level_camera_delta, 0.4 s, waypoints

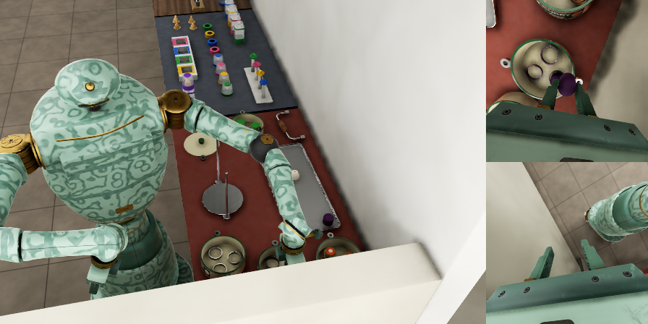R -387 1146 667, -34 94 2, 8 0 100, 53. L 163 1242 766, 2 100 0, 21 0 -98, 31. Base. Camera 2134, 1 71 70, 100 -2 0

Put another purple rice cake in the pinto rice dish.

R500500500500501500500 L496502509500508500499 B500500498
